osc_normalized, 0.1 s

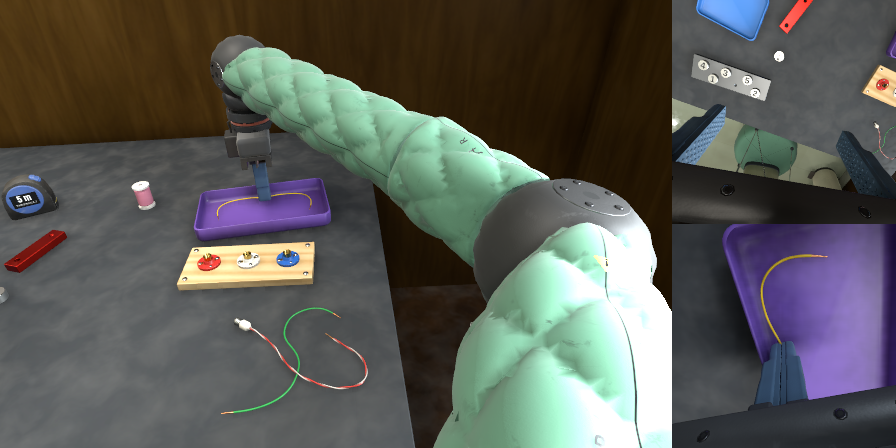R 977 -321 19, 0 0 -100, -100 2 0, 0. L 778 23 308, 0 0 -100, 0 -100 0, 110. Camera 310 -350 394, 82 -11 -56, -17 -98 -5

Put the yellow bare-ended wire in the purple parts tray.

[0.000, -0.002, -0.003, 0.000, 0.000, 0.000, 0.80, 0.000, -0.001, 0.000, 0.000, 0.000, 0.000, -1.00]
